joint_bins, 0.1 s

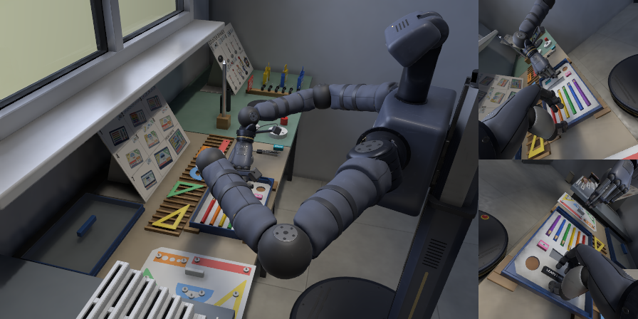R joints 73 22 -85 83 102 -63 -50, 493 26 25, -2 -2 -100, -24 97 -2, 16, tips 15 26 124, 15 70 126, 7 44 73, -10 40 66, -21 39 60. L joints 66 80 -67 118 110 -62 -43, 420 270 121, 1 0 -100, -28 96 0, 25, tips 15 -27 124, 24 -67 125, 6 -67 125, -10 -40 65, -21 -39 59. Torso joints 556. Base. Camera -28 1054 816, 40 -75 -52, -87 -49 3

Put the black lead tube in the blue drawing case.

128 128 128 128 128 128 128 43 128 128 128 128 128 128 128 128 128 128 128 128 128 128 128 128 128 128 128 128 128 128 59 128 124 128 128 130 128 127 130 128 128 128 126 128 128 127 128 128 128 128
